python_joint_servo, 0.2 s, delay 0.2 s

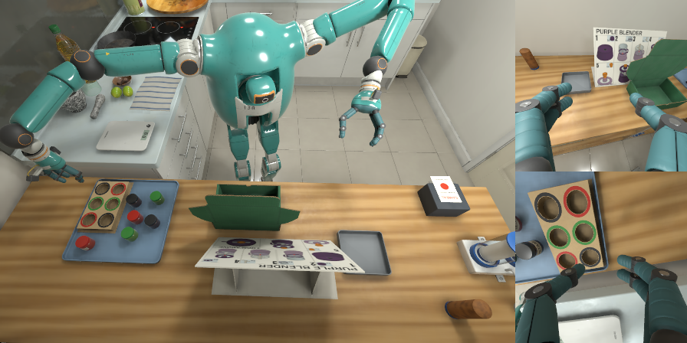R joints 4 101 -15 57 109 -79 79, 278 -752 149, 0 -1 -100, -39 -92 1, 46, tips 0 -32 146, 12 31 147, -12 31 147. L joints -14 119 18 131 -135 13 -18, 468 245 302, 75 -45 -48, -48 -87 6, 83, tips 0 51 145, 12 -50 146, -12 -50 147. Torso joints 480. Base. Camera 872 -180 882, -52 12 -85, 24 97 -1
right.servo_j([0.073, 1.763, -0.255, 1.001, 1.908, -1.385, 1.374])
right.gripper.move(0.046)
right.move_thumb(0.000, -0.032, 0.146)
right.move_index(0.012, 0.031, 0.147)
right.move_middle(-0.012, 0.031, 0.147)
left.servo_j([-0.252, 2.078, 0.322, 2.295, -2.354, 0.232, -0.310])
left.gripper.move(0.083)
left.move_thumb(0.000, 0.051, 0.145)
left.move_index(0.012, -0.050, 0.146)
left.move_middle(-0.012, -0.050, 0.147)
torso.move(0.480)
base.move(0.000, 0.000, 0.000)

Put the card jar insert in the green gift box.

right.servo_j([0.298, 1.656, -0.406, 1.043, 1.781, -1.379, 1.425])
left.servo_j([-0.219, 2.073, 0.299, 2.299, -2.333, 0.236, -0.330])
left.gripper.move(0.084)
torso.move(0.479)
